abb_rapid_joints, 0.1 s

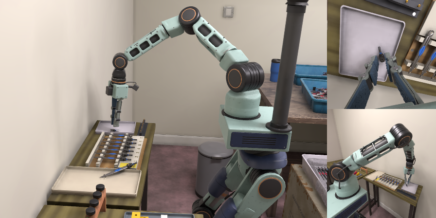R joints 55 57 47 90 -46 50 -24, 555 -214 854, 8 4 -100, -51 86 -1, 18. Torso joints 366. Base. Camera 300 1355 1471, 2 -94 -33, -100 -3 4
MoveAbsJ [54.7,57.3,46.8,89.8,-46.5,50.1,-23.7], vmax, fine, tool0;
g_MoveTo 18.0;
Set_torso [365.8];
Set_base [0.0,0.0,0.0];

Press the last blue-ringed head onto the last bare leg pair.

MoveAbsJ [54.8,57.5,47.1,89.8,-46.3,49.4,-23.8], vmax, fine, tool0;
Set_base [0.2,0.0,0.0];
